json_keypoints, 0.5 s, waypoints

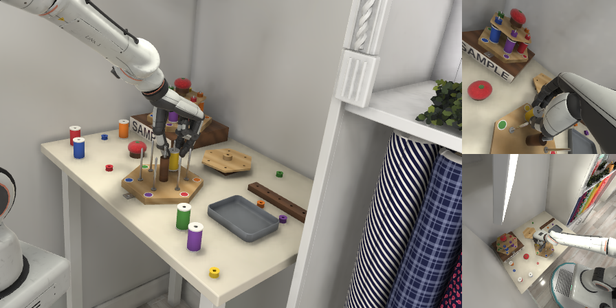R 592 -112 81, 0 -3 -100, 91 -42 2, 22, tips 21 42 176, 34 84 178, 9 86 178, -14 61 79, -31 59 72. Camera -412 -619 587, 86 30 -41, 37 -92 12
{"arm": {"points": [591.4, -108.8, 200.6, 573.0, -103.2, 80.3, 610.8, -120.6, 81.0], "thumb": [21.3, 41.8, 176.3], "index": [33.9, 83.7, 177.9], "middle": [9.0, 85.9, 178.0], "ring": [-14.2, 60.6, 79.2], "little": [-31.1, 59.3, 71.9]}}

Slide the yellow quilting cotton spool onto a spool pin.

{"arm": {"points": [591.3, -108.4, 195.7, 571.7, -102.2, 75.4, 612.6, -121.0, 76.2], "thumb": [21.1, 39.8, 176.4], "index": [34.0, 85.6, 177.7], "middle": [9.1, 87.8, 178.1], "ring": [-14.7, 60.4, 79.6], "little": [-30.5, 59.2, 72.0]}}
